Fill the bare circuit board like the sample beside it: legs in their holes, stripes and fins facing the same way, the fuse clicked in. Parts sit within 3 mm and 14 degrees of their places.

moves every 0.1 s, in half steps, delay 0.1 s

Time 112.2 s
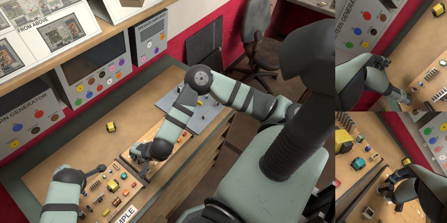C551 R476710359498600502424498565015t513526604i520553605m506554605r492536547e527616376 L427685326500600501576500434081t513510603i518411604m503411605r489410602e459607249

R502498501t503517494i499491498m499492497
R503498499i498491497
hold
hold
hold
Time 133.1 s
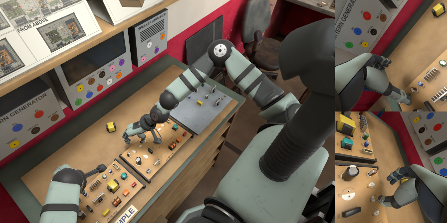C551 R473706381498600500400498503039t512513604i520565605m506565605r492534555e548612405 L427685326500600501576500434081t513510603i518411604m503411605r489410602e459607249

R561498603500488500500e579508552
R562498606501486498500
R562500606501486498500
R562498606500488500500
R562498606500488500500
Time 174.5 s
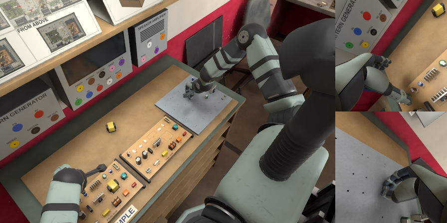C551 R534716452500600500470500595008t513528605i520548606m505549606r492534555e571605415 L427685326500600501576500434081t513510603i518411604m503411605r489410602e459607249

R503484499t500509497i499495498m500494497r500500497
R499470497500496500500t501510497i499495498m500494497
R491460487500482500500
R482458473502466501500t501510497r500500498
R471468459502448501500r500500498
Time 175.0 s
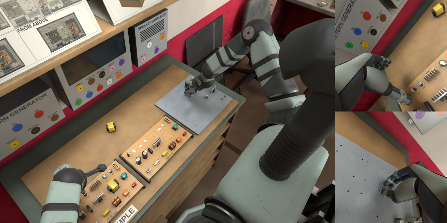C551 R533709450500600500461500592005t513529604i520547605m505548605r492534552e573601413 L427685327500600500576500434081t513510603i518411604m503411605r489410602e459607249

R464480451500436500500m499494497r500500498
R460488450500430500500
R461492448500428500500t500511496r500500498
R459494447499428502500t500510497
R459496447499430502500t500509497r500501498
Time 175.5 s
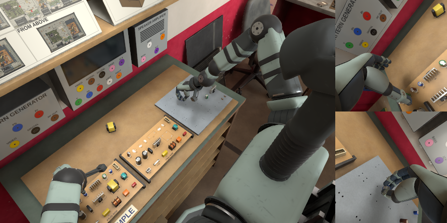C551 R522705437500600501416500554005t513530604i520547605m504547605r492534549e579597412 L427685327500600500576500435081t513510603i518411604m503411605r489410602e459607249

R461498448502430501500t500510497i499495499
R461500448502430501500t500509497
R461500448500430500500r500501499
R463498449500430500500
R463498447500430500500
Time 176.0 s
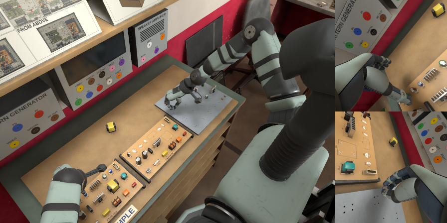C551 R510705423500600501400500491005t513530604i520546605m504547605r492535547e574599413 L427685327500600500576500434081t513510603i518411604m503411605r489410602e459607249

R463500447499432502500
R461500448499432502500
R463498449500430500500
R463498449498430499500
R463500447498430499500
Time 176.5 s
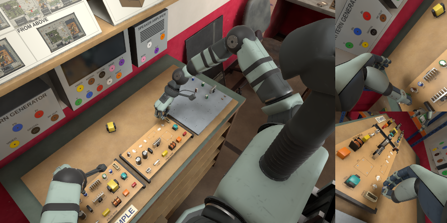C551 R499705410499600500427499432005t513530604i520546605m504547605r492535547e561605410 L427685327500600500576500434081t513510603i518411604m503411605r489410602e459607249

R463500447500430500500t500510497r499501500
R463500447500430500500t500512496i499495498m500493497
R463500449498432499500t500513495i498494497m500492496
R464504450498432499500t500514495
R464508450500432500500i498493498m500491496
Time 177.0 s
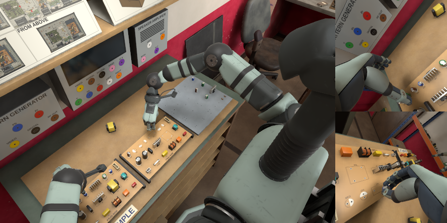C551 R487706394501600498490498401004t513530604i519546605m504548605r491536547e542619401 L427685326500600501576500435081t513510603i518411604m503411605r489410602e459607249

R465512452500434500500t501514495
R474518461500448500500
R484522474500464500500
R494512488500482500500t500511496i499495497m500492496
R502504496t500508497i500496498m501494497
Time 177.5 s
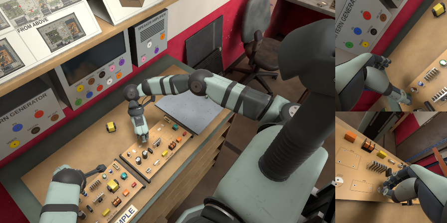C551 R480710385502600498531498405004t513530604i519546605m504547605r491536547e533635392 L427685326500600501576500435081t513510603i518411604m503411605r489410602e459607249

Rt500507498i500497499
Rt500509497i499496499
Rt500510497m499493497
hold
hold
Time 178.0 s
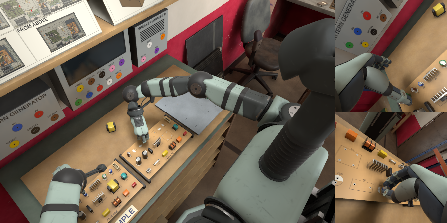C551 R480711385502600498532498405005t512529604i520546605m505548605r491536547e532636392 L427685326500600501576500434081t513510603i518411604m503411605r489410602e459607249

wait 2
R507498499500498500500t500508497
R509502500500494500500
R509504500500494500500
R507506499t500510497
R504506500
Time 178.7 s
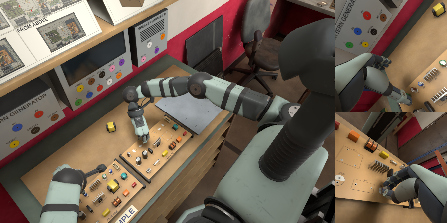C551 R481711385502600498534498406005t512529604i519546605m504547605r491536547e532637391 L427685326500600501576500434081t513510603i518411604m503411605r489410602e459607249

R504506500
hold
R504500497
R504500497
R504500500
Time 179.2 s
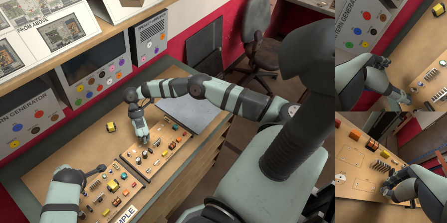C551 R481713385502600498534498406005t512529604i519546605m504547605r491536547e532638391 L427685326500600501576500434081t513510603i518411604m503411605r489410602e459607249

hold
R504500502
R502500501
R503502499
R505504498
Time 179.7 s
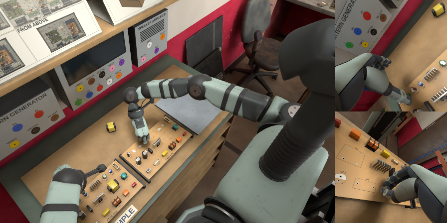C551 R481713385502600498534498406005t512529604i519546605m504547605r491536547e532639391 L427685326500600501576500435081t513510603i518411604m503411605r489410602e459607249

R505504498
R505502498
hold
hold
hold
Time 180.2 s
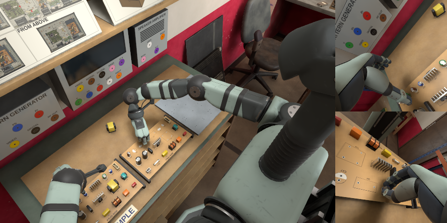C551 R481714385502600498534498406005t512529604i519546605m504547605r491536547e532639391 L427685326500600501576500434081t513510603i518411604m503411605r489410602e459607249

Lr500502500
Li501500500m501500500r500517501
Li502500500r501543489
Lm502500500r502552464
Lr502536456
Lr501512467
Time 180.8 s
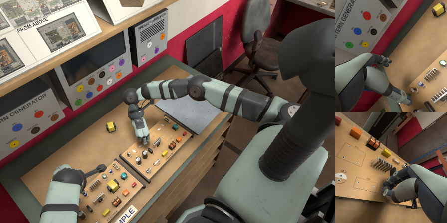C551 R481714385502600498534498406005t512529604i519546605m504547605r491536547e532639391 L427685326500600501576500434081t513510603i520411604m505411605r491466571e459607249

hold
Lr500500495
Rt500507498i500498499m500495498 L504498502t500498501i500504501m500502500
Rt500502499i500499499m500498499 L506500516500502500500t500495501i500508501m500505500
Rt500499500i500501500m500501500 L509504533500506500500t500492501i500510501m500508500
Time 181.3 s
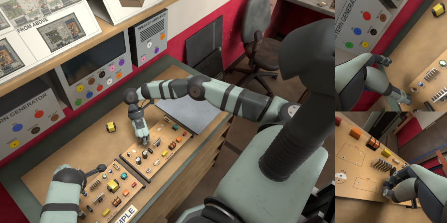C551 R481714385502600498534498406005t512529604i520546605m504547605r491536547e532639391 L427685327500600501575500434081t513509604i520414605m505412605r491467556e459607249

R504498500 L514508558500510500500t500490501i500510500m500510500
Ri500501500m500501500 L517512579500514500500t500490500i500510500m500511500
Rt500499500i500501500m500501500 L520514601500518500500t500490500i500504500m500510500
Rt500497500i500503500m500503500 L523518613500520500500t500496500i500504500m500505500
Rt500492500i500509500m500509499r500499502 L525518619502520501500t500496500m500504500
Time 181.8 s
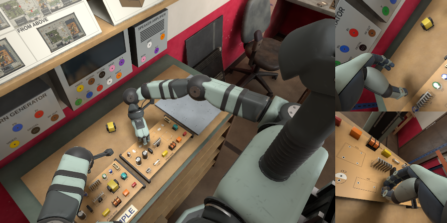C551 R481714385502600498534498406009t512527604i520547605m504549606r491536547e532639391 L431689347500600500567500425055t513495605i520427606m505427605r491467556e457605266

R504496500t500490500i500512500m500511499r500499504 L523516618502520501500t500492500i500504500m500504500r500499499
R504494497t500490500i500513500m501511500r500499504 L523516618502520501500t500499500i500501500m500501500r500499500
R505490498r501499505 L523518618500520500500t500497500i500502500m500502500e515536603
R504480500t500498500r501499504 L523520613500520500500t500502500i500499500m500499500
R504466500r500499504 L523524613502520501500
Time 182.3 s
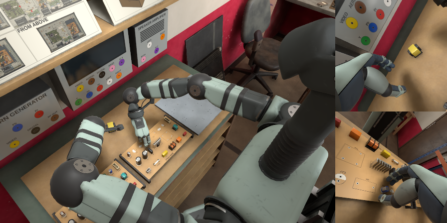C551 R481712385502600498534498406035t512515604i520563605m505563605r492535553e532638391 L436694379501600500552500414048t513491605i520431605m505430605r491466556e459610295

R506450501500502500500 L522530602501518503500
R511432505500510500500r500500501 L517534584501514503500
R521416517500528500500 L512536554502510501500
R530408530502546501500 L507532528
R540424541502560501500 L505518509502502501500
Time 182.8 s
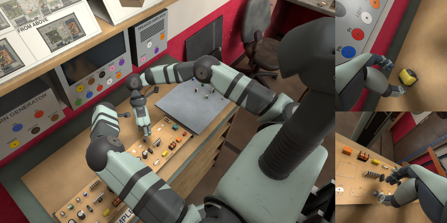C551 R483696389502600498520498402035t512516604i520563605m505563605r492534555e536623395 L440704402500600500539500408050t513492605i520429605m505429605r491466556e467623317

R545448549500570500500
R546472551500574500500e577432535
R546484551500574500500
R546492551500574500500
R544496552500574500500
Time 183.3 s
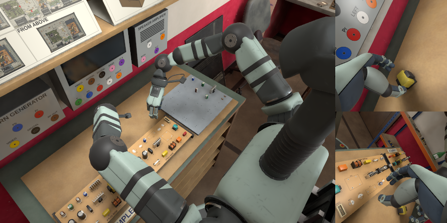C551 R495685402500600499455499411035t512516604i520563605m505563605r492534555e555599403 L441705403500600501539501408050t513492605i520429605m505429605r491466556e468625318

R542498551500574500500
R544500552503574499500
R544500552503574499500
R544498552501574498500
R545498550500572500500
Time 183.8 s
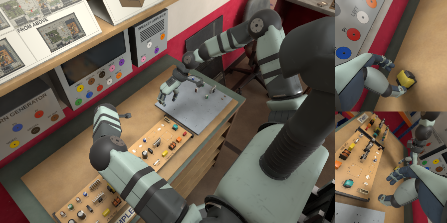C551 R507685417500600499408500461035t512516604i520563605m505563605r492534555e573589406 L441705403500600501539501408050t513492605i520429605m505429605r491466556e468625318

R545498553502574501500
R545498553503574499500
R544498552501574498500
R544500552501574498500
R543502549501572498500
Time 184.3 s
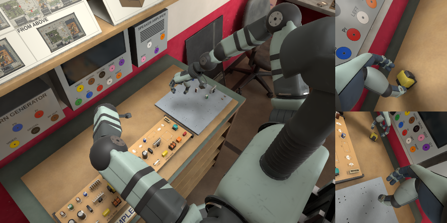C551 R520685432500600500404500529035t512516604i520563605m505563605r492534555e584584404 L441705403500600501539501408050t513492605i520429605m505429605r491466556e468625318

R535504542500562500500
R527506531500546500500
R516504517501526498500
hold
hold
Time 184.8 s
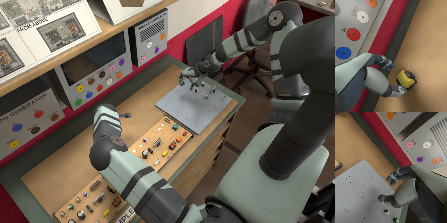C551 R527687441501600500425501566035t512516604i520563605m505563605r492534555e584582402 L441705403500600501539501408050t513492605i520429605m505429605r491466556e468625318

hold
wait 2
R500500496 L500498496
R498500495
hold
hold
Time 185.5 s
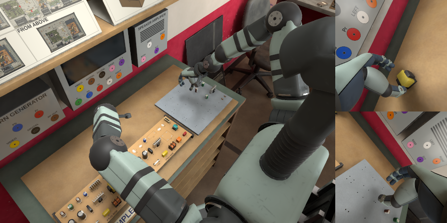C551 R527687441501600500425501566035t512516604i520563605m505563605r492534555e583582402 L441705402500600501539501408050t513492605i520429605m505429605r491466556e468625318

R499498497
hold
L499504497t500498500i500502500m500503500
L501516498500504500500t500497500i500501500m500501500
L503528499500506500500t501486499i500506500m500506499r500500498
L503530499t500499500i500502500m500502500r500501500
L501524498t500494499i500504499m500505499
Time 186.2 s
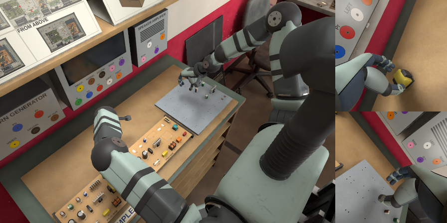C551 R526687441501600500425501566035t512516604i520563605m505563605r492534555e583582402 L441709403500600501537501407039t513484604i520433606m505433605r491466555e468628319

L501516498t499504500i501500500m500500501
Li500499500m500499500
L502502496
Lt500502500m500499500
L502498496
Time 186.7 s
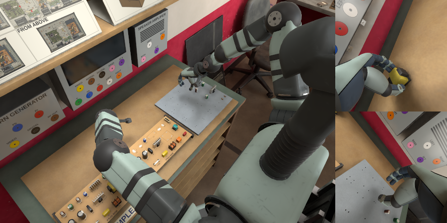C551 R527687441501600500425501566035t512516604i520563605m505563605r492534555e583582402 L441713403500600501537501407042t513487604i520433605m505433605r491467556e469631320

hold
Lt500497500i500503500m500503500
L501500498t500495500i500505500m500505500
Lt500495500m500505500
L502500496t500496500i500505500m500505500
Lt500496500i500505500m500505500
Lt500499500i500501500m500501500
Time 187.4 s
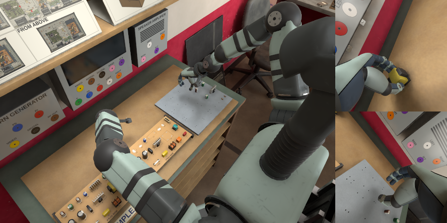C551 R526687441501600500425501566035t512516604i520563605m505563605r492534555e583582402 L441713403500600501537501407033t513484604i520438605m505438605r491467556e469631320

Lt500493499i500502499m500502499r500499499
Lt501486497i500505499m500505498r500500497
L502492496t501483496i499507499m500507498
L501478498r500500498
L504462497t501483496i499510498m499509497r500500498
L514448494500498500500m499510497r500500498
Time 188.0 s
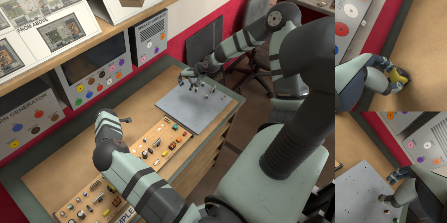C551 R526687441501600500425501566035t512516604i520563605m505563605r492534555e583582402 L441711403500600501537501407030t513481604i520439605m506439605r491466553e469630320

L533442491500492500500r500500498
L564448487500484500500r500500498e500454487
L594460481500480500500e506456492
L611478478502478501500t502483496i499509498r500499498
L620490478502474501500
